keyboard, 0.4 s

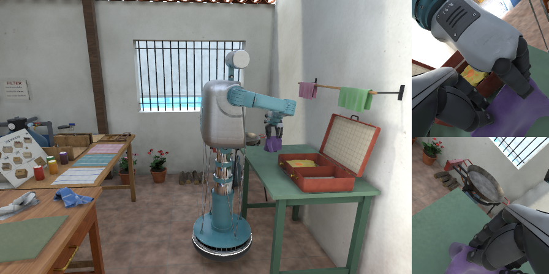R 482 509 1798, 0 100 0, -9 0 100, 4, tips 15 32 125, 22 50 125, 6 52 126. L 559 510 1805, -1 100 0, -9 0 100, 1, tips 16 -33 125, 22 -50 126, 4 -48 126. Base. Camera 682, 0 27 96, 100 0 0

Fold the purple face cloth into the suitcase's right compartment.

R> d19 r46 s24 e1 x4 L> d16 r48 s24 x1
